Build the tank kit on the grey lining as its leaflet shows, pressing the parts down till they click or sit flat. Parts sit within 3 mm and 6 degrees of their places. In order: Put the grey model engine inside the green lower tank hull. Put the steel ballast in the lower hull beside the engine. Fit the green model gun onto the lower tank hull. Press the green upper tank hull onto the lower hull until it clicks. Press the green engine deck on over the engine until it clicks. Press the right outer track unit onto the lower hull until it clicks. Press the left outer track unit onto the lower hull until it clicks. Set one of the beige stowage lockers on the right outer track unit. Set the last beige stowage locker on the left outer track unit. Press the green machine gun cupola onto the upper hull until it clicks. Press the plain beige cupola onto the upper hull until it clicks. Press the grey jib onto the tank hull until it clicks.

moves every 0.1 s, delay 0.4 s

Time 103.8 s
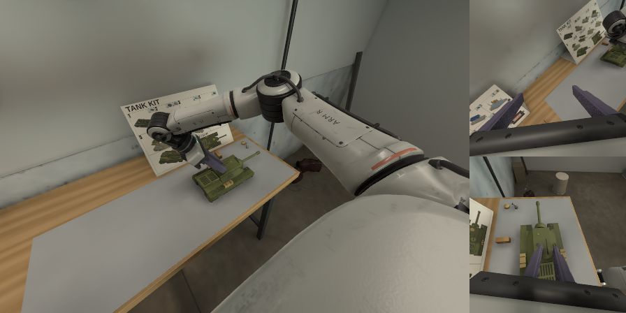C541 R488608355554581523539500408026e523531332 L381542269478566571597525507128e380543163

R500504500
R500505500
R500506500
hold
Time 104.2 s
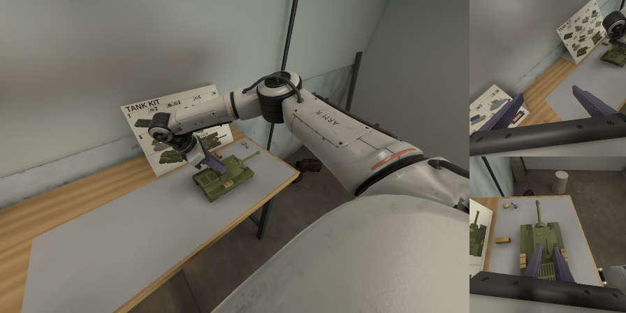C541 R488609355554581522539500408026e523531332 L381542269478566571597525507128e380543163

hold
R501507500
R501512500
R502516500
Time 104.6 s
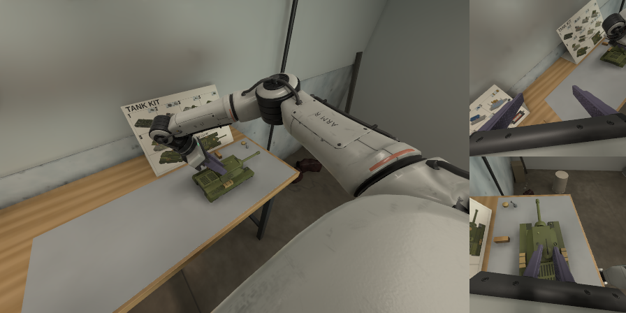C541 R488611355554581523539500408026e523532332 L381542269478566571597525507128e380543163

R503519500
R503520500
hold
hold
hold
